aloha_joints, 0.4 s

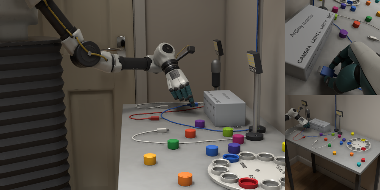R joints 26 10 58 -34 -83 127, 508 -460 863, 35 -21 -91, -49 -87 1, 8, tips 16 30 124, 16 62 125, 7 45 64, -10 43 57, -22 41 52. Torso joints 436. Base. Camera -395 -1654 1202, 49 85 -20, 86 -51 -3
[0.461, 0.183, 1.012, -0.600, -1.453, 2.216, 0.09, 0.016, 0.030, 0.124, 0.016, 0.062, 0.125, 0.007, 0.045, 0.064, -0.010, 0.043, 0.057, -0.022, 0.041, 0.052, 0.436, 0.000, 0.000, 0.000]

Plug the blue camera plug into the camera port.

[0.518, 0.192, 0.916, -0.600, -1.412, 2.229, 0.00, 0.017, 0.037, 0.123, 0.017, 0.055, 0.123, 0.007, 0.045, 0.064, -0.010, 0.043, 0.057, -0.021, 0.041, 0.052, 0.436, 0.000, 0.000, 0.000]
